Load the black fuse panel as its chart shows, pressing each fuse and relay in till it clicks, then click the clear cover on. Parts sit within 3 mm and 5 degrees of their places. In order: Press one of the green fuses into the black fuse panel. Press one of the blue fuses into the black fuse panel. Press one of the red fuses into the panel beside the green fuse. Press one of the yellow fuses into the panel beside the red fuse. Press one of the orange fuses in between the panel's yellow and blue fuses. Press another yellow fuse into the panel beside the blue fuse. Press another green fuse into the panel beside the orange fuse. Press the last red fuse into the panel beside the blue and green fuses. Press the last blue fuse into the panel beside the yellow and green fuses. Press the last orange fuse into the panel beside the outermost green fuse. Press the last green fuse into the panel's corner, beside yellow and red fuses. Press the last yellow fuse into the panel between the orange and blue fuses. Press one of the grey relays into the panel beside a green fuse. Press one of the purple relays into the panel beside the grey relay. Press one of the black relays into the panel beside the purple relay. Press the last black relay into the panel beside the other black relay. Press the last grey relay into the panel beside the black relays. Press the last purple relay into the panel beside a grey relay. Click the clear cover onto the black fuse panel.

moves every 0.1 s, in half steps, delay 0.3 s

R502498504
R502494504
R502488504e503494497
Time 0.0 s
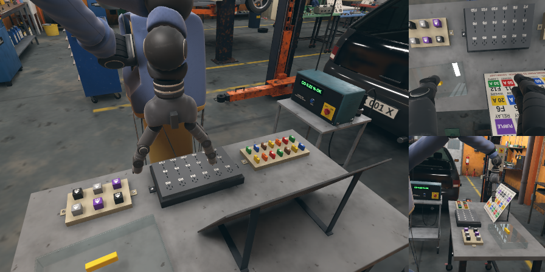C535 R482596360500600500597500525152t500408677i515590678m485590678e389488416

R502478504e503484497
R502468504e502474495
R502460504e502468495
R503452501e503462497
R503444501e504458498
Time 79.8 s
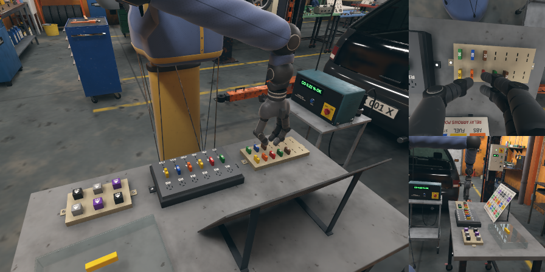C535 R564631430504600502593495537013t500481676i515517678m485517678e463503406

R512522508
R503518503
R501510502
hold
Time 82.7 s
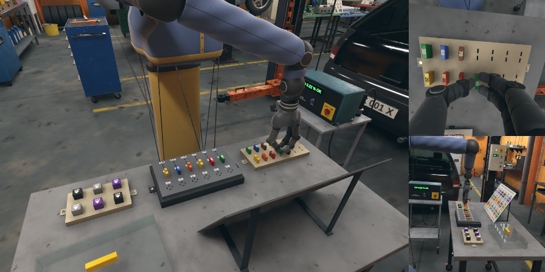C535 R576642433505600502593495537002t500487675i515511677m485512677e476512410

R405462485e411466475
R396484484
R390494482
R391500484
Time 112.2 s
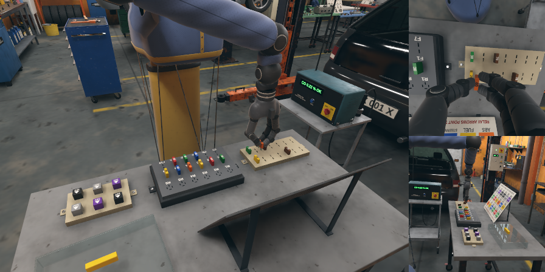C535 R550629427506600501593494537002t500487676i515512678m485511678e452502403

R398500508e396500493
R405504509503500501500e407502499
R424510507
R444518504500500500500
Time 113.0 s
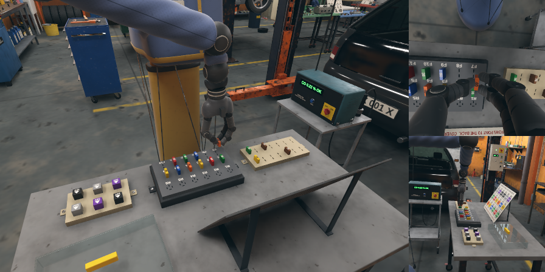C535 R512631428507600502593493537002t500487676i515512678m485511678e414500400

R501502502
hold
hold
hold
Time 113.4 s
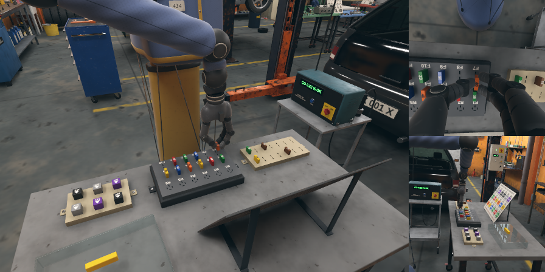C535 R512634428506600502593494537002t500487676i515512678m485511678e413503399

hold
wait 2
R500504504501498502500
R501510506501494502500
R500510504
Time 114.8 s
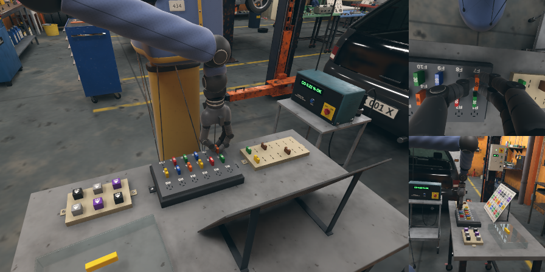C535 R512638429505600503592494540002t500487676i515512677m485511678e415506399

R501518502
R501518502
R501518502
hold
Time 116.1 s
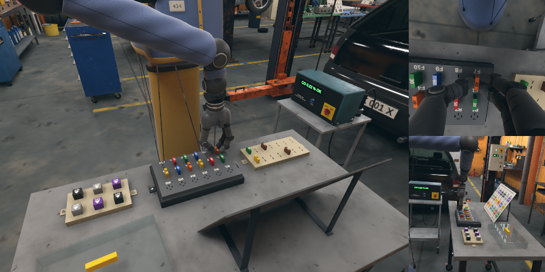C535 R512640429505600503592494540007t500484676i515514678m485514678e415507399

R511462504t500499501
R526458508t500498501i500502501m500501501
R552466518499502503500t500502499i500498499m500497499e550480499
R574482523t500499500i500501500m500499500e581490500
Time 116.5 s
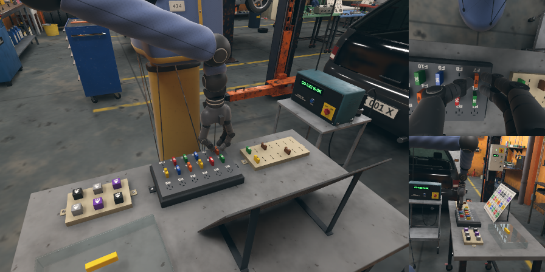C535 R512637429505600503592494540013t500481676i515517677m485517678e414505399

R591490526t500503499i500498499m500498499e589500501
R591498524500502500500t500505498i500496499m500496498e583508503
R582506524t500509497i500493498m500493498e578514506
R572508522499502498500e570516508
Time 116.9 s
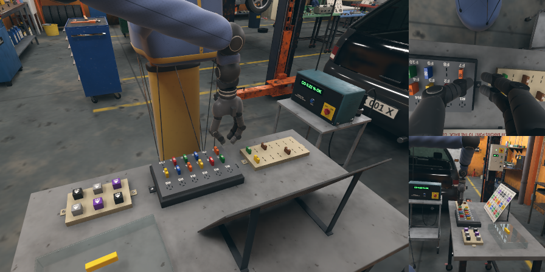C535 R524631432504600502592495539013t500481676i515518677m485517678e425501399

R558518520t500495503i500503502m500504502
R542524514
R522526510
R511520504
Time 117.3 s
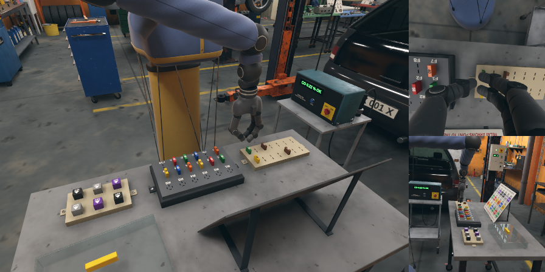C535 R541632436504600502593495537000t500489673i515512676m485511676e443503401

R503512503t500499500i500501500
R502506504
R502502504
hold
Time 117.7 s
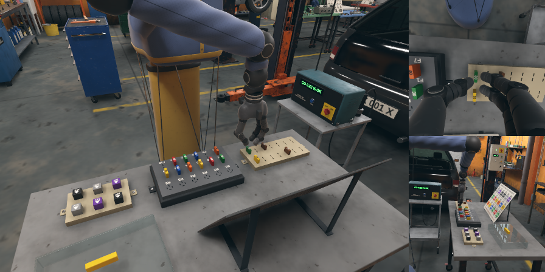C535 R545638438505600502593495537012t500482677i515517678m485516678e449507402

hold
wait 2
R498506501
R498516501
R500524500
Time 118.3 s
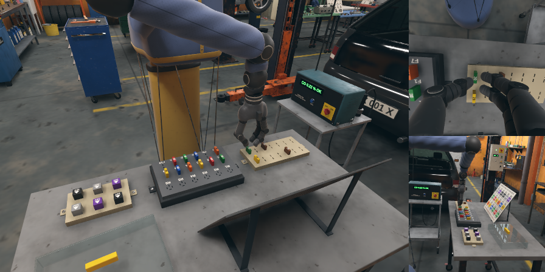C535 R545639438505600502593494537013t500481677i515517678m485517678e449508402

R501524502
R501522502
R500516504t500505500i500495500m500496500e504510500
R500508504m500495500
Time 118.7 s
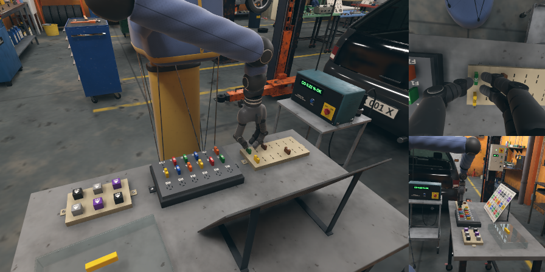C535 R545642437505600502593494538013t500481677i515517678m485517678e449511402

R502502504t500505500i500495500m500495500
Rt500501500i500499500m500499500
Rt500511495i500492496m500492496
R501500502t500522489i500484492m500484492
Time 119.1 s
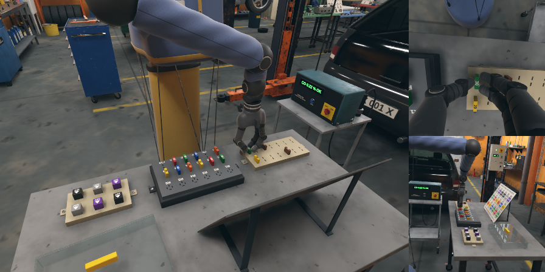C535 R545646437505600502593495538007t500485677i515514678m485514678e450513402

Rt500529484i500478489m500478489
R501496502
R502490504t500527485
R502480504
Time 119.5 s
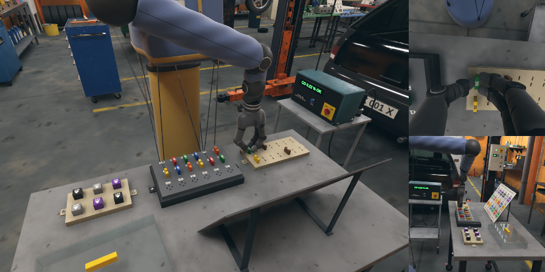C535 R545646437505600502593494537003t500486676i515512678m485512678e450513402

R501460502
R496442502
R477428493e468454497
R454428486e445446495
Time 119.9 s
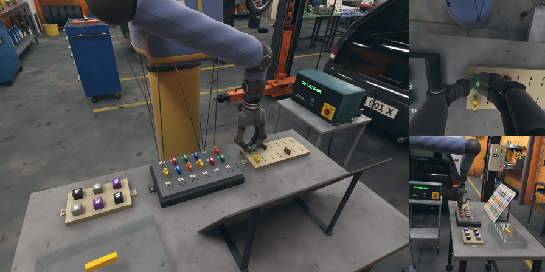C535 R545645437505600502593494538002t500487676i515512677m485512677e450512402

R428446478e421460492
R411468470e404476492
R404490469e401492495
R404498469e395498498
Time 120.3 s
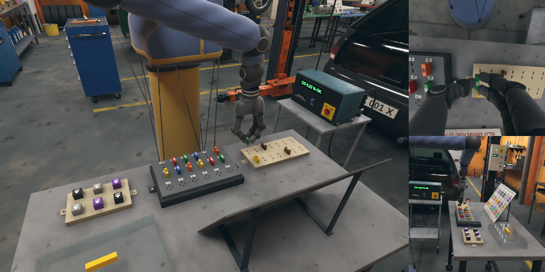C535 R540631436505600502593494537002t500487676i515512677m485512677e443503401

R404498469e393498501
R404498469e392498506
R402496470e395498511
R404496469e392498515
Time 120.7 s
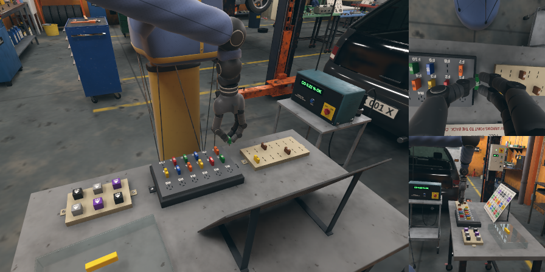C535 R520627429506600502593494538002t500487676i515512677m485512677e421499400

R404498469e396500519
R406498468e394500523
R404498469e394502527
R404496469e393502532
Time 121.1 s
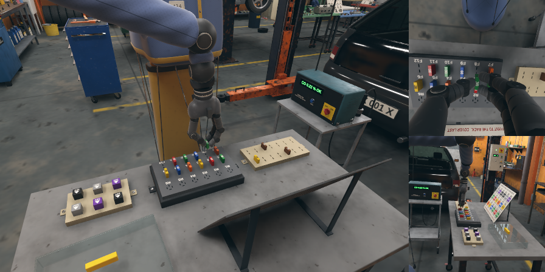C535 R499627421506600502592494538002t500487676i515512677m485512677e398498401

R410498471e405502533
R417502472498502501500e412504534
R434510480e436510528
R454518486e456514518
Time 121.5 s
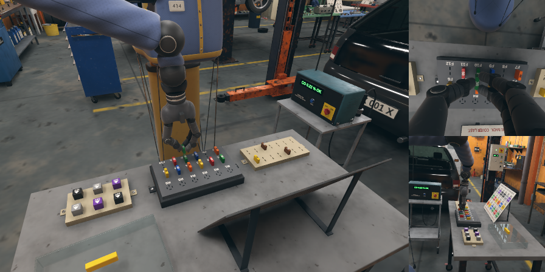C535 R479627414506600503592494538002t500487676i515512677m485512677e376498407

R477520493
R493522499
R502516504
R502506504
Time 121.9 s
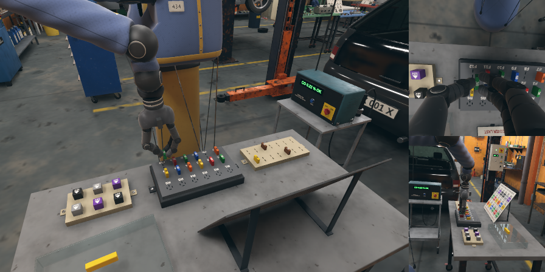C535 R464630409506600502593493537002t500487676i515512677m485512677e362499413

R502500504
hold
hold
R501498502
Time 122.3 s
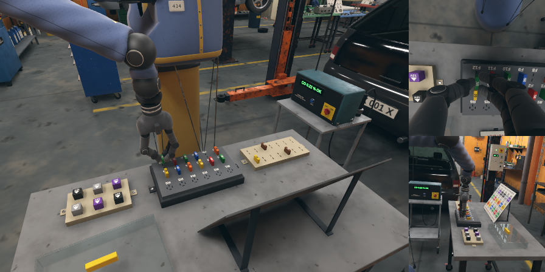C535 R463634408506600502593494537002t500487676i515512677m485512677e362501412

hold
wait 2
R502504504500502500500
R500512504501504502500
R500512504
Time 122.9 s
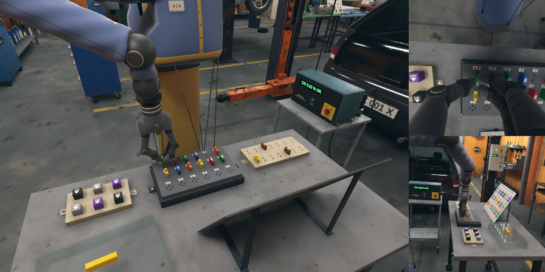C535 R463634409506600502593494537002t500487676i515512677m485512677e362501412

R502510504
R502510504
R501510502
R501506502
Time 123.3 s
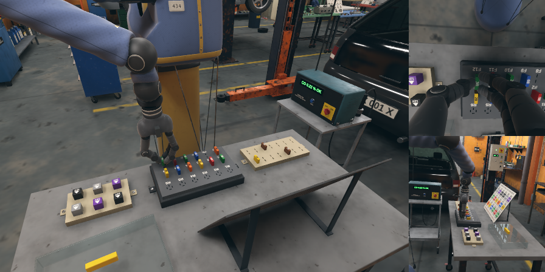C535 R463636409505600502593495535002t500487676i515512677m485512677e363503412

hold
R501502502500500500500
hold
hold
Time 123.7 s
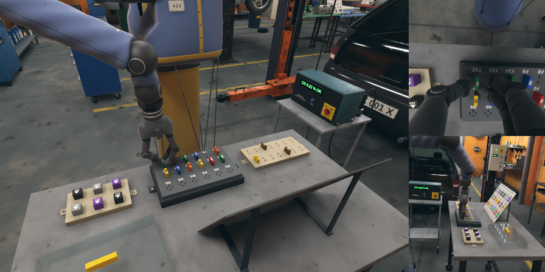C535 R463638409505600502593494535002t500487676i515512677m485512677e363504412

R501506502
R501514502
R499518503
R499520503
R499516503
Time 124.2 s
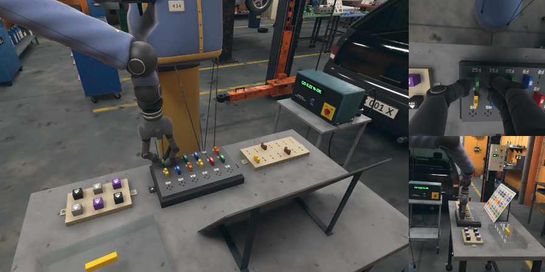C535 R463639409505600503593494536002t500487676i515512677m485512677e363504411

R499512503
hold
hold
R499506503t500514494i500489496m500489496e500500500
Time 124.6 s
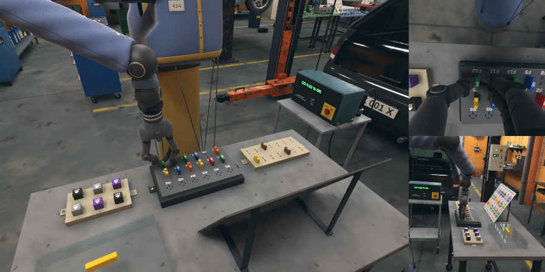C535 R463640409505600502593494536002t500488675i515512677m485512677e363505411

R499500503t500499500i500499500m500499500
R502498504t500498500i500501500m500501500
R502496504t500498500i500502500m500502500
R500494504t500497500i500503500m500503500
R500490504i500503500m500503500
